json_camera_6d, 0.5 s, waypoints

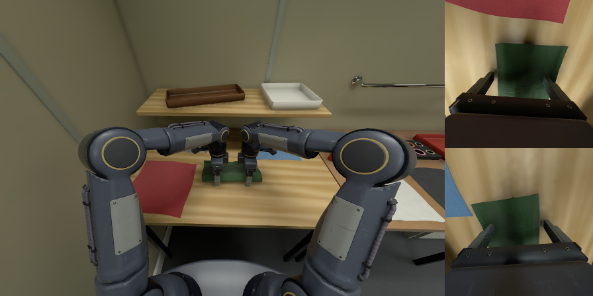R 109 114 670, 0 76 65, -3 65 -76, 107. L -20 112 672, 0 76 65, 3 -65 76, 107. Base. Head 0 42. Camera 549, 0 -74 -67
{"right": {"position": [0.109, 0.114, 0.670], "rotation": [1.000, 0.018, -0.021, -0.027, 0.648, -0.761], "gripper": 0.107}, "left": {"position": [-0.020, 0.112, 0.672], "rotation": [-1.000, -0.018, 0.018, 0.026, -0.648, 0.761], "gripper": 0.107}, "base": [0.000, 0.000, 0.000], "head": [-0.001, 0.735]}

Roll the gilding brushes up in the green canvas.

{"right": {"position": [0.108, 0.109, 0.676], "rotation": [1.000, 0.018, -0.021, -0.028, 0.643, -0.765], "gripper": 0.107}, "left": {"position": [-0.020, 0.108, 0.679], "rotation": [-1.000, -0.018, 0.017, 0.024, -0.645, 0.764], "gripper": 0.107}, "base": [0.000, 0.000, 0.000], "head": [-0.001, 0.736]}
